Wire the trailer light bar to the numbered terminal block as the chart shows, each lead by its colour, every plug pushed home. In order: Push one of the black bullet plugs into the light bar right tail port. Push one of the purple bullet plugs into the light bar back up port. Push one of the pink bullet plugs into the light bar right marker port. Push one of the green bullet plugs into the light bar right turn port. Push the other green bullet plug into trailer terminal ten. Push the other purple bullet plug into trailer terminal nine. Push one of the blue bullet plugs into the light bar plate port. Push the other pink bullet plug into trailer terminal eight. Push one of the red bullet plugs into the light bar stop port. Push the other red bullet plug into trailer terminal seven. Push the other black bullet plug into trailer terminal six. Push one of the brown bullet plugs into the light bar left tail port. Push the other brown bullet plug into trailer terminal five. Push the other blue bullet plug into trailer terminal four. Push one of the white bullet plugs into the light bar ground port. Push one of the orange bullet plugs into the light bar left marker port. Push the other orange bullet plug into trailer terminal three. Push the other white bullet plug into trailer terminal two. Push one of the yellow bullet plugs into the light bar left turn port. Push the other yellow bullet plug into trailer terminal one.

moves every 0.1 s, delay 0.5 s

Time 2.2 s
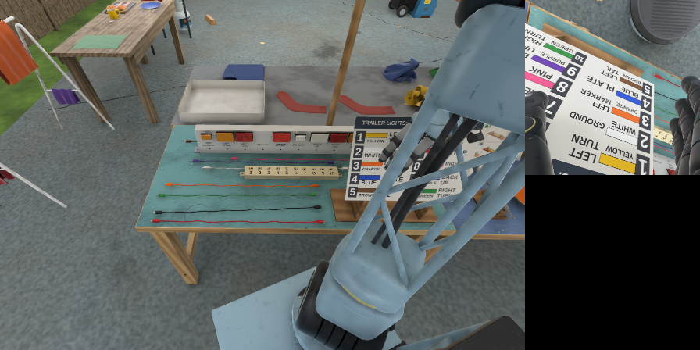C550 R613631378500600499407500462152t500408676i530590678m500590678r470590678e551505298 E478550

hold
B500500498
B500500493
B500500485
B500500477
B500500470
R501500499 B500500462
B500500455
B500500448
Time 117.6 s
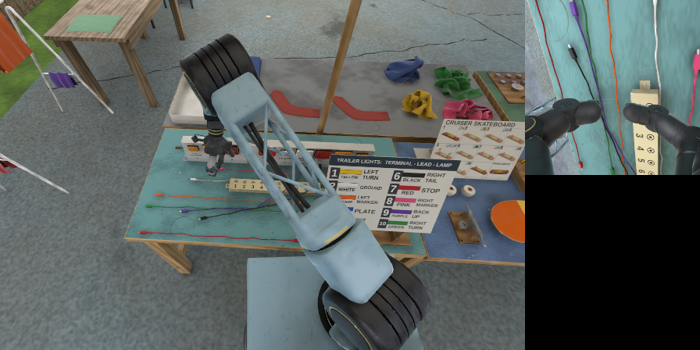C557 R451725402493594466519535592023t500476658i530622659m500522660r470625657e482574353 E498557

R501562507
R499559508500501500500
R500548504
R500536499
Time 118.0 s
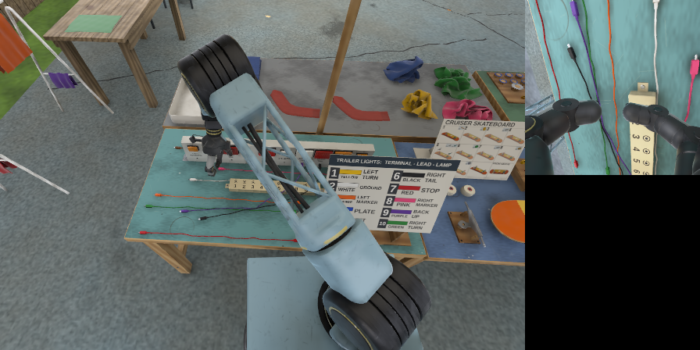C557 R451726402493594467518534592023t500476658i530622659m500522660r470625657e481574352 E498557

R500520490
R500508480501500500500
R500501473i500501499
R499500474i500502498
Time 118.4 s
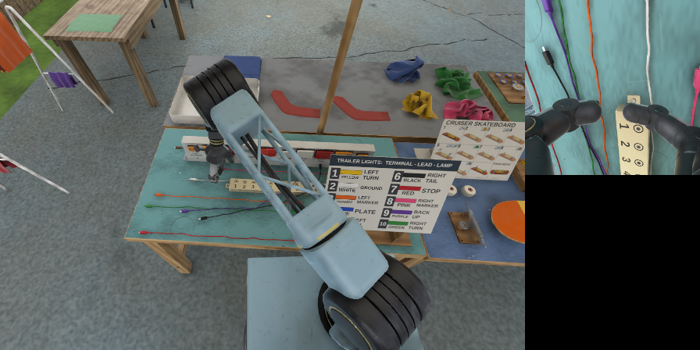C557 R451746405493594466519535592023t500476658i530622659m500522660r470625657e479591358 E498557

R499500484
Re496499496
R500500499
Ri500503497
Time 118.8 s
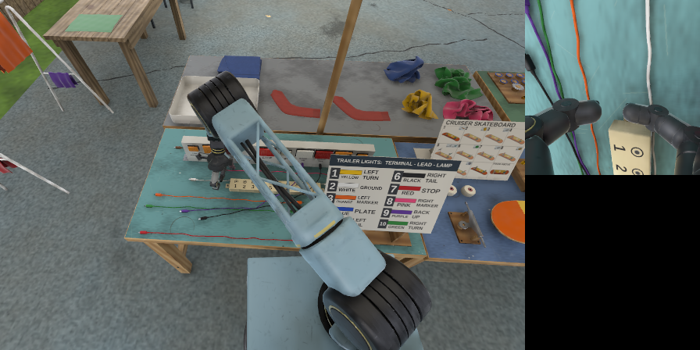C557 R451756402493594467519534592023t500476658i530624658m500522660r470625656e478597360 E498557

hold
Ri500503496
R501491501i500503496
R501479501500498500500i500503496
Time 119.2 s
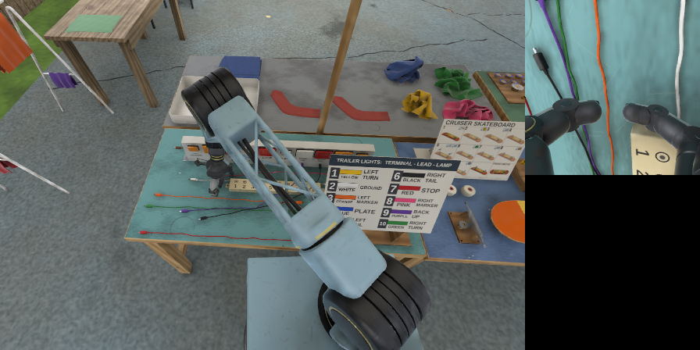C557 R451755395493594467519534592023t500476658i530623658m500522660r470625657e476594357 E498557

R501475505501488499500i500503496
R500481508503473497500i500503497
R499489511505463496500i500503497
R499493511506460496500i500503497
R501495510507460496500i500503497
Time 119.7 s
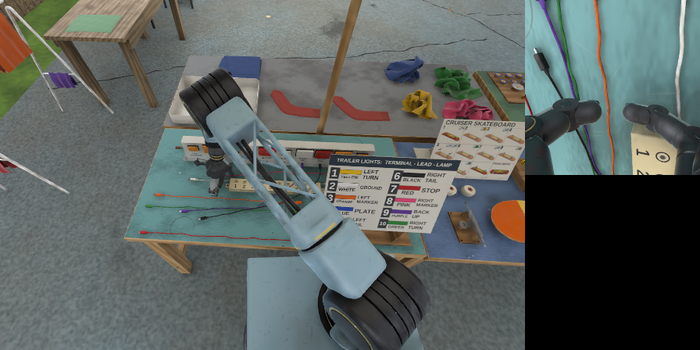C557 R451755395493594467519534592023t500476658i530623659m500522660r470625657e476593357 E498557

R502496509507460497500i500503497
R500498509508459499500i500503497e484492481
R501498509508459500500i500503497
R502498508508460501500i500503497
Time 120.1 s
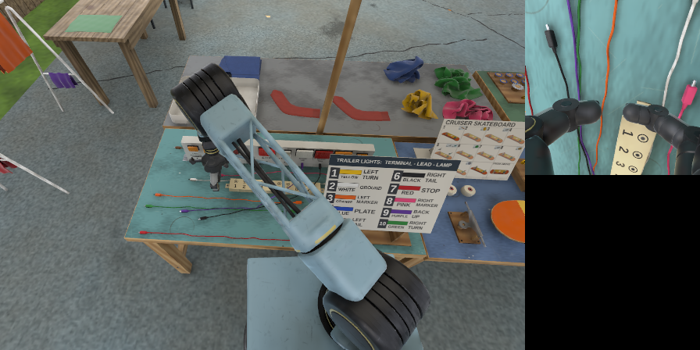C557 R451747398505595470491530595023t500476658i530621660m500522660r470625657e473589352 E498557

R503498508507460501500i500503497
R503499508507460502500i500503497
R502499507507460503500i500503497
R503498508506461505500
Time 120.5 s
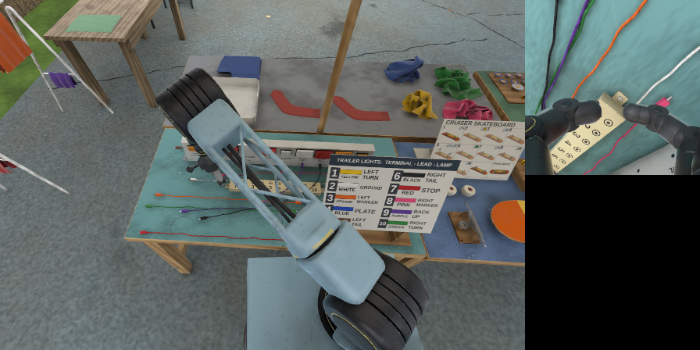C557 R452745402520597486442523579023t500476658i530619662m500522660r470625657e467587346 E498557

R504499509505461505500i500505496
R505499511504461506500
R505500510503462506500
R505498511502465507500i500505496
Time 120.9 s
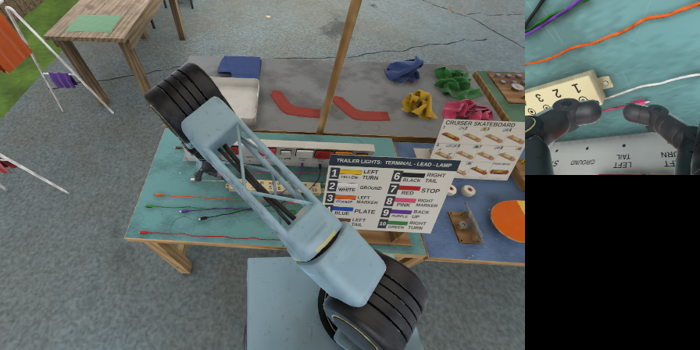C557 R452745406519598507408515537023t500476658i530617664m500522660r470625657e467581343 E498557

R505499511501468506500i500505496
R505499511500470506500e556501536
R504500511499472506500e558505535
R505499512499474505500
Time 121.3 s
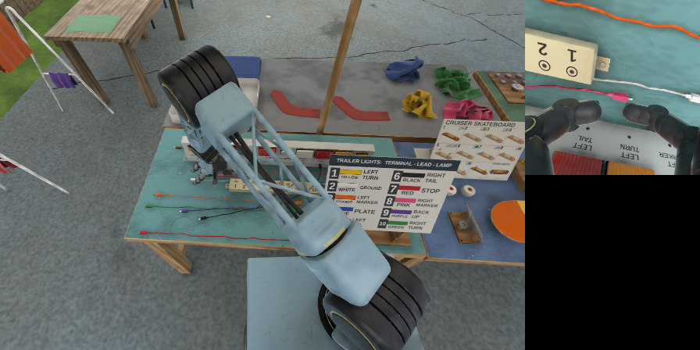C557 R453745410504598520402508484023t500476658i530619662m500522660r470625657e475575348 E498557

R505499513499475505500i500502498
R504499509499483504500e547512524
R502500505e525507512
R499500500499499501500e508503504
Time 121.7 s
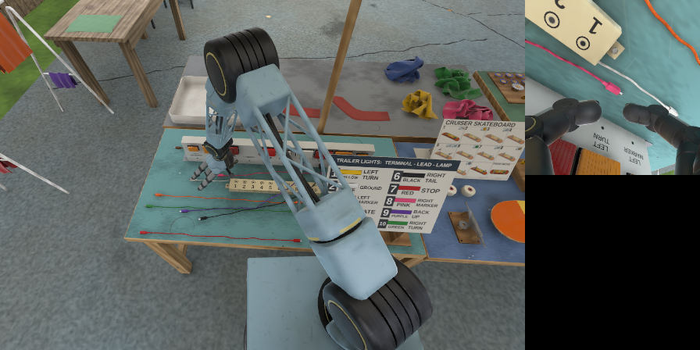C557 R454744414487597520419502441023t500476658i530623658m500522660r470625657e494573360 E498557

Re503502502
Ri500503497
hold
R500501500t500499500m500501500
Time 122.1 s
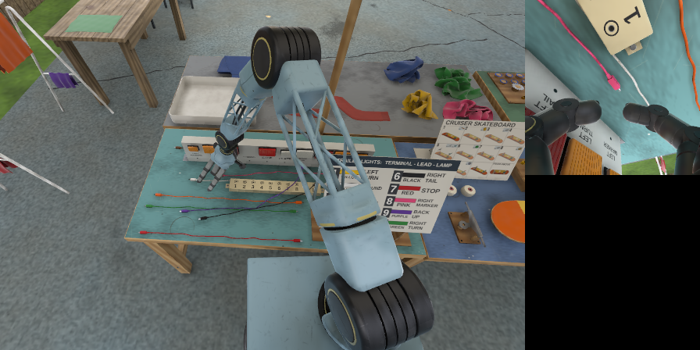C557 R455744418476596513443497418023t500476658i530623659m500522660r470625657e515576371 E498557

R500514500t500496500m500504500
R500530501499499501500
R500542502
R501544503499499501500t500499500
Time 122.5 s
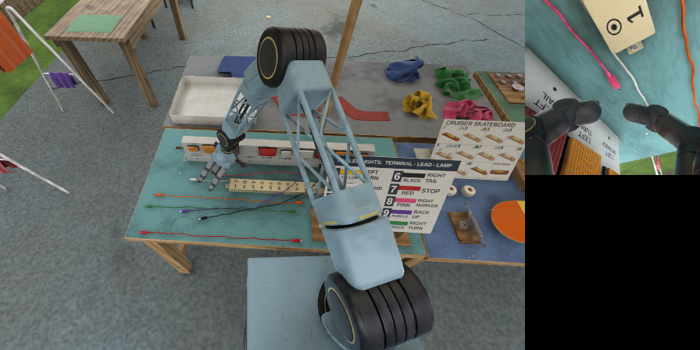C557 R455744418475596512444496417023t500476658i530623659m500522660r470625657e517577373 E498557

R497535502
R494524503
R494511502
hold
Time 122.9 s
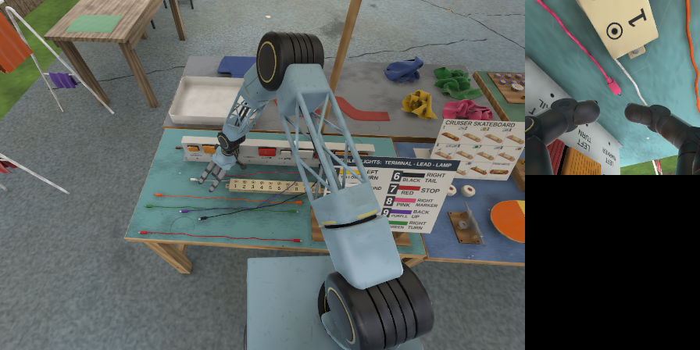C557 R455749419475596512444495417028t500473658i530622659m500525660r470625657e517582375 E498557

hold
R500501500i500504496
Ri500505495
R499502500
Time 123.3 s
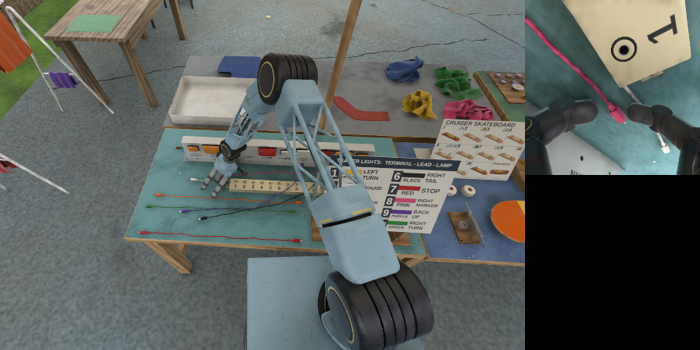C557 R453764420474596510445494417030t500472658i530622659m500526660r470625657e516596379 E498557

Ri500506494
R499502500
hold
R499502500t500502501i500501499m500497500
Rt500504501i500499500m500495500
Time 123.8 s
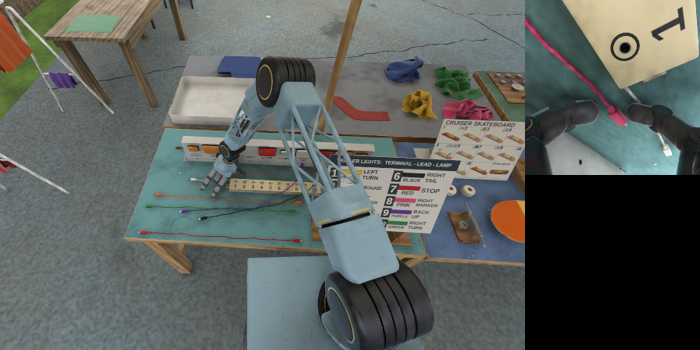C557 R453765420474596510445494417030t500472657i530623658m500526660r470625657e515597379 E498557

hold
Rt500503501m500495500
Rt500503501m500495500
Rm500495500
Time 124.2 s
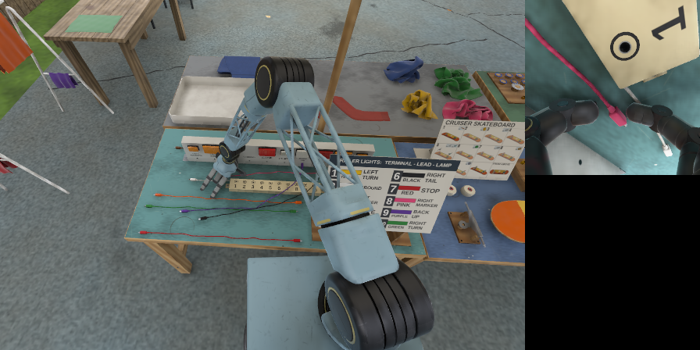C557 R453765420474596511445495417030t500473657i530625656m500526660r470625657e515597379 E498557

R500502500t500503500m500495500
Rt500503500m500495500
Rt500504500m500495500
Rm500495500
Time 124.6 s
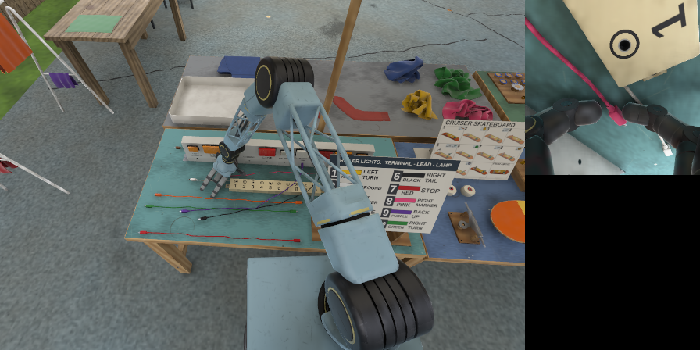C557 R452765420474596511445494417020t500476657i530621660m500520660r470625657e515597379 E498557

Rt500504501m500495500
Rt500504501m500495500
Rt500500501m500499499
R499503500t500504499i500502498m500492496r500497503
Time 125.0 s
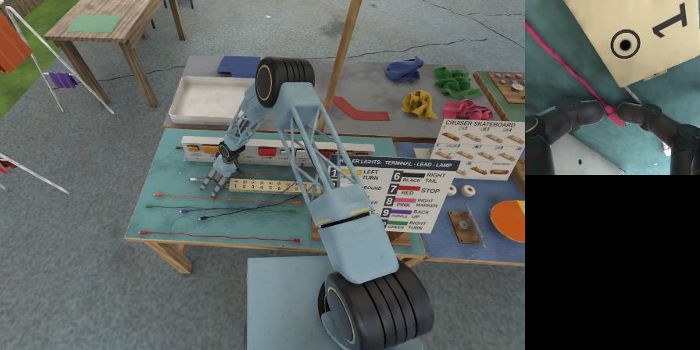C557 R453765420474596510445494417012t500479657i530621661m500514660r470625657e515597379 E498557

Rt500507496i500498501m500487492r500493506
Rt500509495i500494505m500484490r500493506
Ri500492506r500492506
R500503500i500491507r500492506
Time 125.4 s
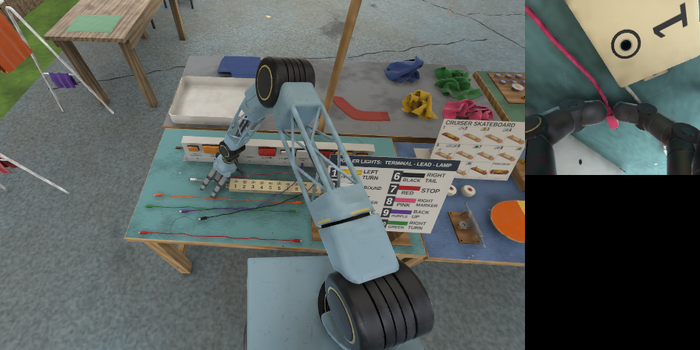C557 R453765420474596510445494417005t500482658i530620661m500510661r470625657e515597379 E498557

Ri500491507r500492506
Rt500509495m500483490r500492505
Ri500492506r500492505
R500503500r500493504
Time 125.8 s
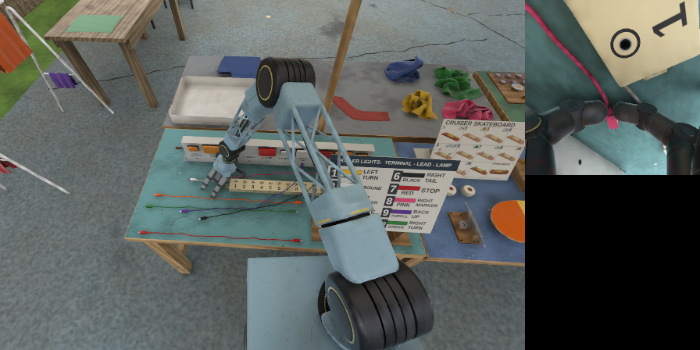C557 R452765420474596510445494417005t500482657i530619662m500510660r470618662e515597379 E498557

R495496495i500492506r500492504
R488488487502499499500
R481485481503489499500t500510495r500494503
R478487476503476499500t500508496i500497502m500486492r500494503
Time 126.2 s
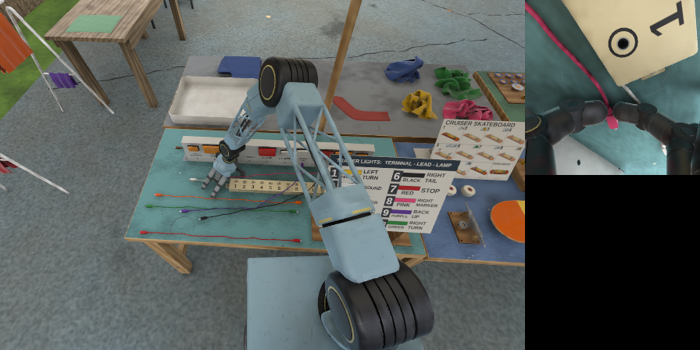C557 R452765420473596509445492417004t500482657i530616664m500510661r470608670e517598380 E498557

R482493478502466499500t500506497m500489494r500494502
R484495482501461500500t500508497m500487493r500496501
R485497484500459500500t500509496m500486492
R485497485500459501500t500510495m500484490r500501500
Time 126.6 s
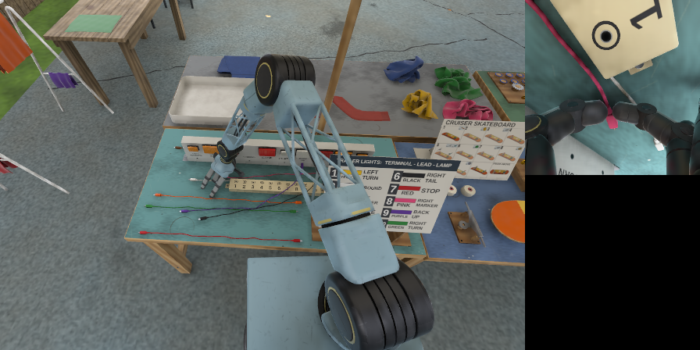C557 R449762417473596509447493416004t500482658i530610669m500510661r470600674e515595378 E498557

R484498483500461501500t500511494m500482489e519528510
R483498482500464501500
R487498486500475501500
hold
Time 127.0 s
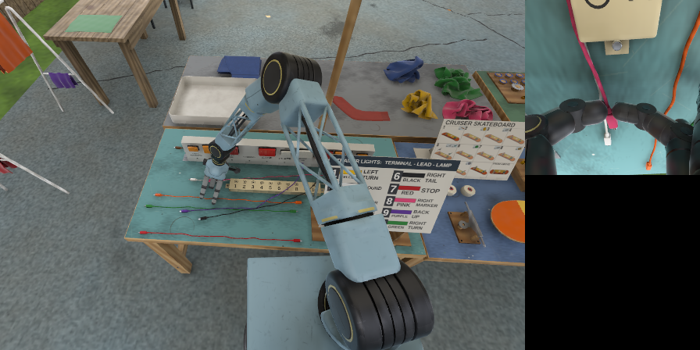C557 R442759408472596499492496400004t500482658i530607671m500510661r470594676e519596380 E498557

R500499500500498500500
Rm500483489
Rt500508496m500488493r500499500
R500503499t500506497m500490495
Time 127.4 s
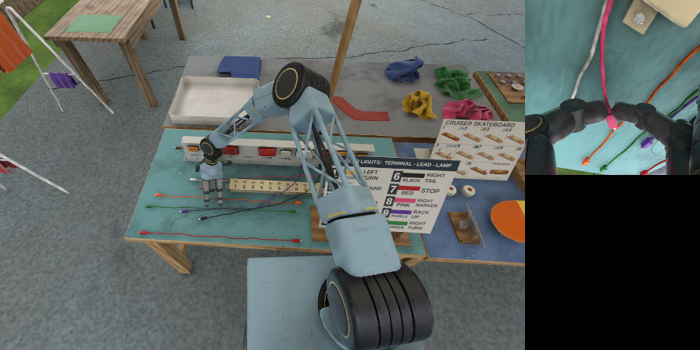C557 R435758401476596485543497410004t500482659i530607671m500510662r470595676e527607384 E498557

R500508499499501501500
R499514498m500490494
R499517499498500500500
R499514499i500501499m500491495r500502499
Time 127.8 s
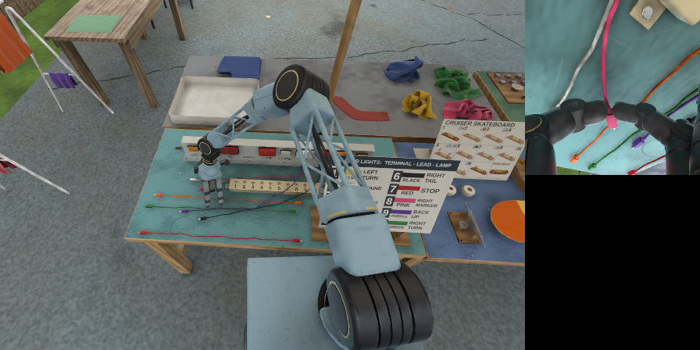C557 R435758400477596484548497412004t500482659i530607671m500510662r470595676e527609385 E498557

R500509499t500502498i500502499m500498496r500512494
Rt500496499i500506495m500508498r500519490
Rt500493499i500512490m500512498r500523486
Ri500511491m500512500r500519487
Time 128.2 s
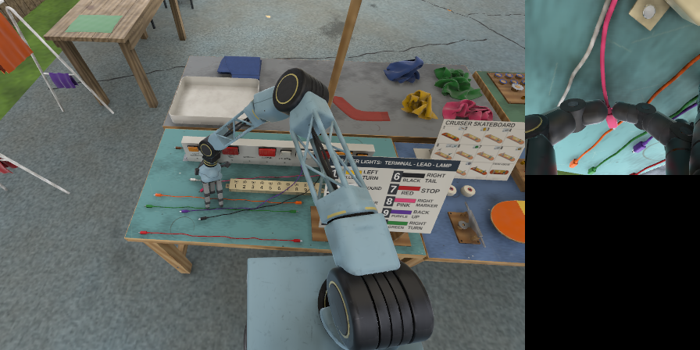C557 R434762399476596483547496412004t500482659i530608671m500510662r470594676e527612385 E498557

R500501500i500509492r500513490
Rt500497501i500504496
Ri500501499m500501500
hold
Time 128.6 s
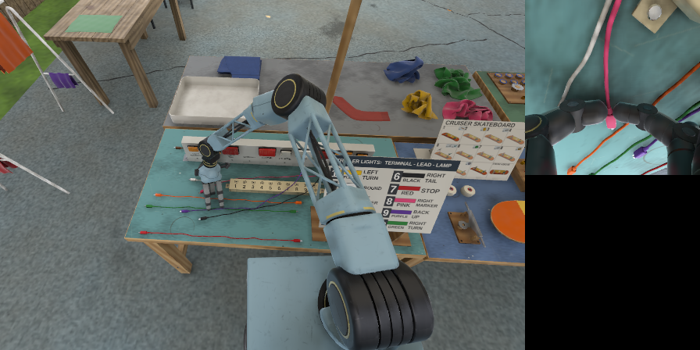C557 R434764400478596481547493412008t500481658i530615665m500513660r470608669e527616385 E498557

Rr500501499
Ri500499501
hold
hold
R497499499500486500500
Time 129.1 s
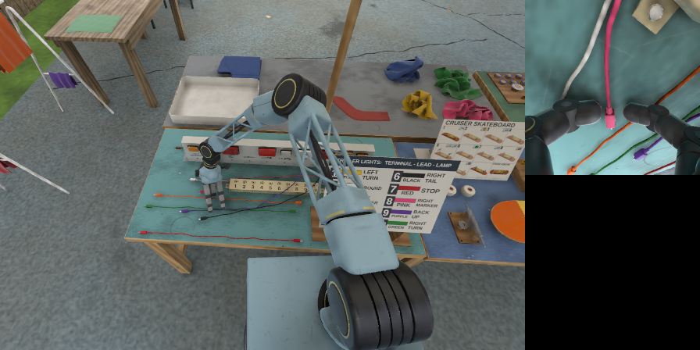C557 R434765399477596482547495412023t500476658i530626656m500522660r470624658e527615385 E498557

R494499498500474500500
R495500498500478500500
hold
Rt500501500
R501500500500500500500
hold
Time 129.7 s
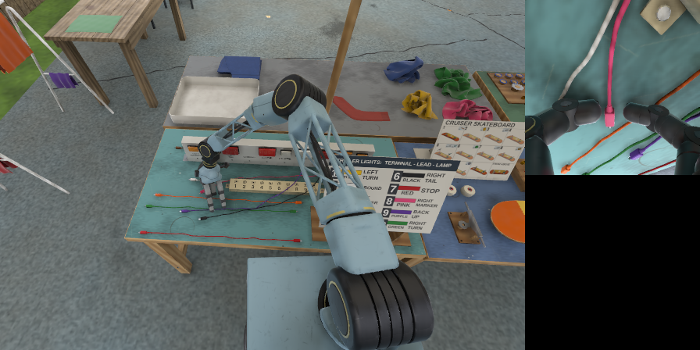C557 R433764399479596480557495418024t500475658i530625657m500522660r470625657e527616385 E498557

hold
R500500499
R499501499
R497503498
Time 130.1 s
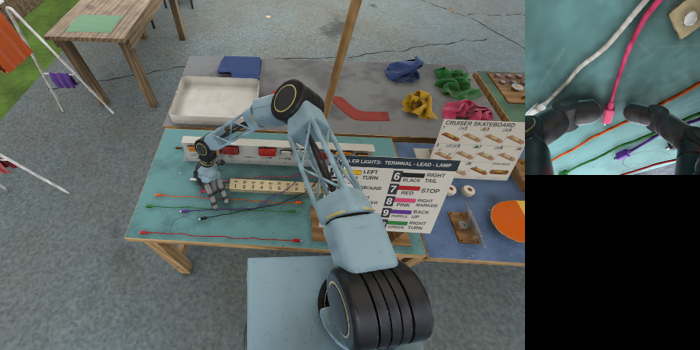C557 R433764399481596477568495427023t500475658i530625657m500522660r470625657e526621386 E498557

R497503498
R497504498t500499500
Rt500498501
Rt500501501m500497500
Rt500503502m500496501
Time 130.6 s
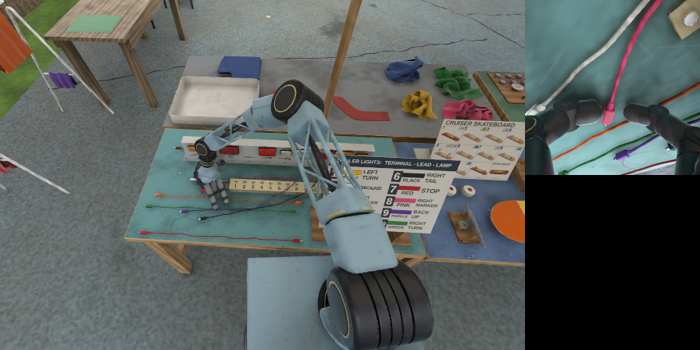C557 R432765399482596477568495427023t500476658i530625657m500522660r470625657e526621385 E498557

R499503498
Rt500503501m500495500
Rt500502501m500495500
R500504498t500502501m500495500
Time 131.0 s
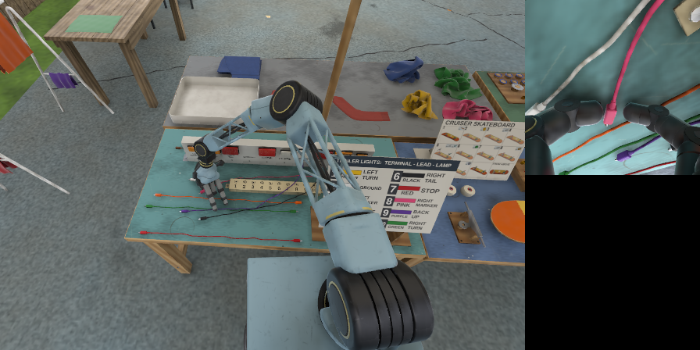C557 R431765399481596477568496427021t500478656i530625657m500522660r470625657e525621385 E498557

R500504498t500502501m500495500
Rt500498501m500499500
R500505498t500501499i500497503m500495497r500497503
Rt500505497i500493506m500490494r500493506
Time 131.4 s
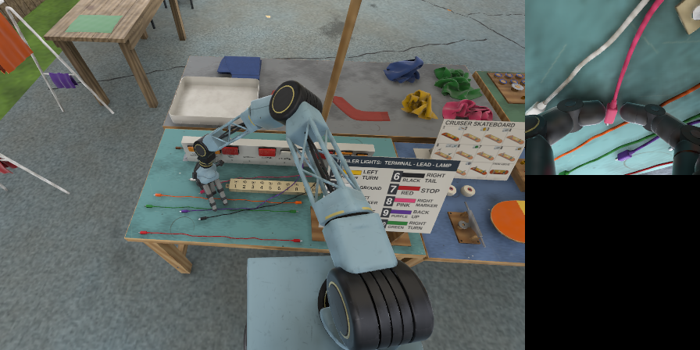C557 R431765398481596477568496427014t500480657i530625657m500518660r470625657e525621385 E498557

Rt500507497m500487493r500493506
R500504498i500492507r500492506
Rt500508498m500488494r500492506
Rr500492506
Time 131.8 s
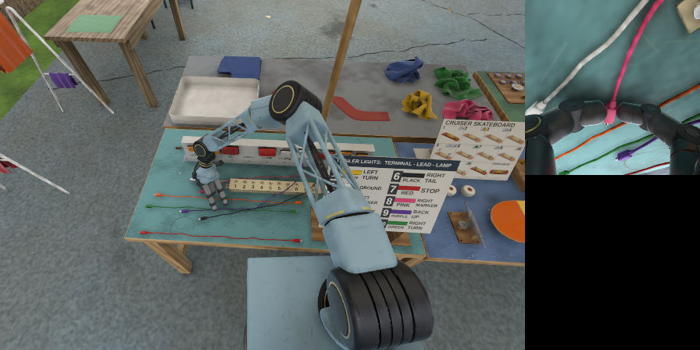C557 R431765398481596477568496427009t500482657i530625657m500514660r470625657e525621385 E498557

Ri500490508r500492505
Ri500490508m500487494r500492505
Rm500486493r500492505
Rt500508497r500492505
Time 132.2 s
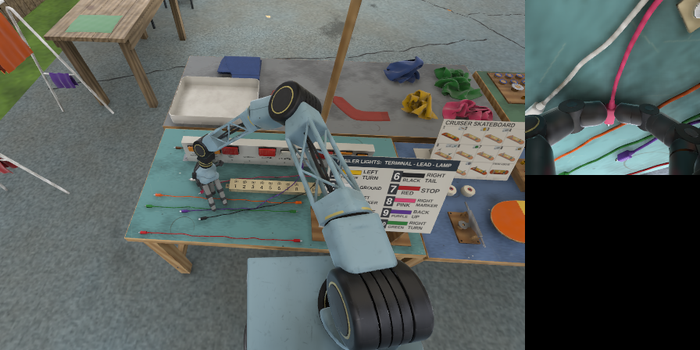C557 R431765398482596477568495427006t500482655i530623658m500512658r470618663e524622385 E498557

Rr500492504
R499504499i500495504m500487493r500496502
R499503499t500504499i500498501m500494497r500507496
R500502499t500499501i500502498m500502500r500516489
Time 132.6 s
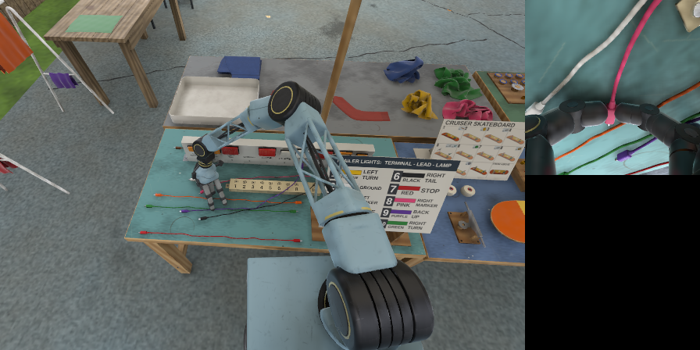C557 R431765398483596476568494427006t500483656i530622660m500512659r470608670e524622385 E498557

R501502500t500497502i500502498m500506501r500520486
R502502501i500504497r500514489
Rt500496503i500503497m500505501r500509493
Ri500503498
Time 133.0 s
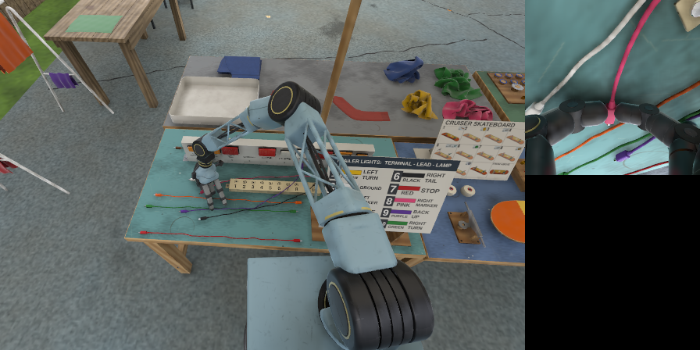C557 R431765398483596476568494427006t500483656i530621661m500512659r470602673e524622385 E498557

Rt500496503i500501500
Rt500495503
Ri500499501
R501503500t500495503
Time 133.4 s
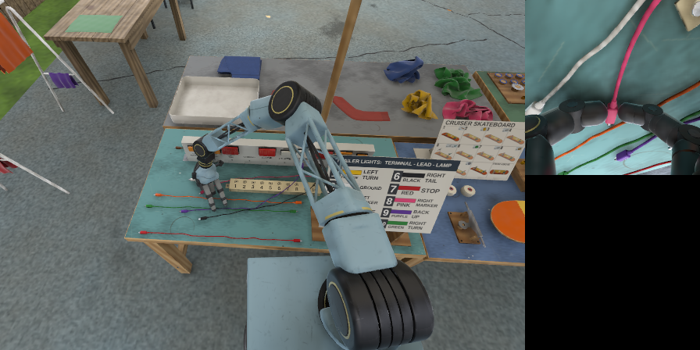C557 R431765398482596477568495427011t500482656i530623658m500517660r470621660e525622385 E498557

R500504500t500498503m500500501
Rt500503501m500496500
Rm500495500
R501504500t500503501m500495500
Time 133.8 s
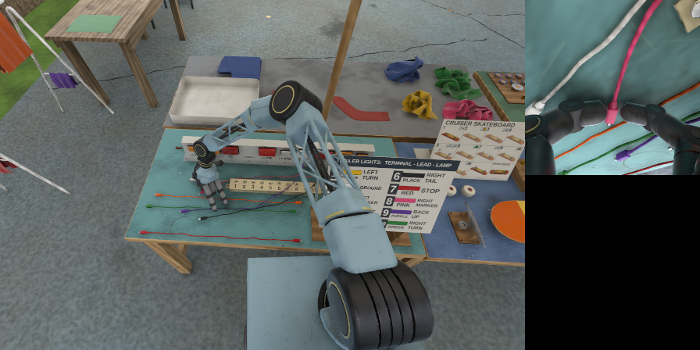C557 R431765398482596477568496427014t500481657i530626656m500519660r470625657e525621385 E498557

Rt500499501m500500501
Rt500501500i500499500m500496498r500499501
Rt500504498i500496503m500490495r500495504
Rt500507496i500492506m500486492r500492507
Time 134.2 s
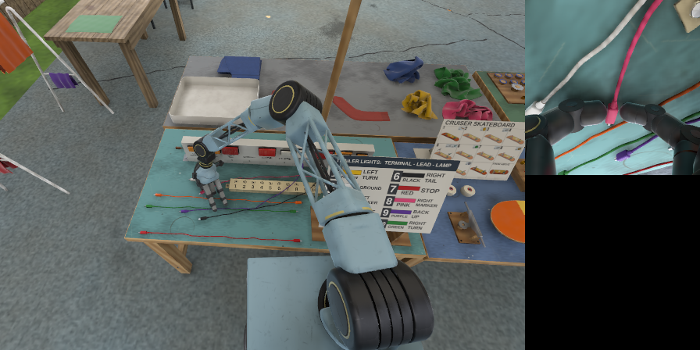C557 R431765398482596477568496427012t500482657i530624658m500517660r470625657e525621385 E498557

R501505500i500490508r500493506
Rt500508496i500489508m500487493r500492506
R500504500t500508497i500489508r500492506
Ri500489508r500492506
